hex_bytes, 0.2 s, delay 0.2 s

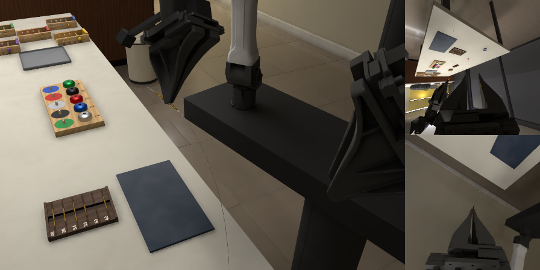R -52 257 497, 11 72 -69, 72 42 56, 2. L 131 234 272, -75 62 23, -31 -3 -95, 26. Camera 545, 0 55 84, 100 0 0

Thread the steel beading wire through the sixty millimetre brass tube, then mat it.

A028B27E97857F9930FFF87288175470E83076EA72
